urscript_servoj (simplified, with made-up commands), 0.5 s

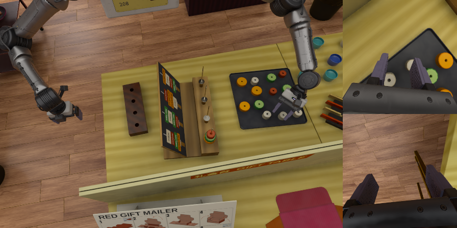R joints 5 61 -24 112 56 -86 31, 376 -413 88, 0 0 -100, 0 100 0, 94. L joints 39 67 -63 67 129 -47 97, 520 521 89, 42 -53 -74, -78 -62 0, 45. Torso joints 434. Base. Camera 877 36 1047, -41 1 -91, 15 99 -5
right: servoj([0.0840, 1.0628, -0.4140, 1.9535, 0.9840, -1.4979, 0.5337])
right: rq_move(0)
left: servoj([0.6774, 1.1626, -1.0927, 1.1609, 2.2443, -0.8263, 1.7010])
left: rq_move(134)
set_torso([0.434])
set_base([0.000, 0.000, 0.0000])

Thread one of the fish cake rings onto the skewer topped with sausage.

right: servoj([0.0848, 1.0625, -0.4145, 1.9534, 0.9835, -1.4987, 0.5339])
left: servoj([0.6014, 1.1562, -1.0602, 1.0843, 2.3051, -0.7396, 1.7013])
set_base([0.000, 0.000, -0.0002])
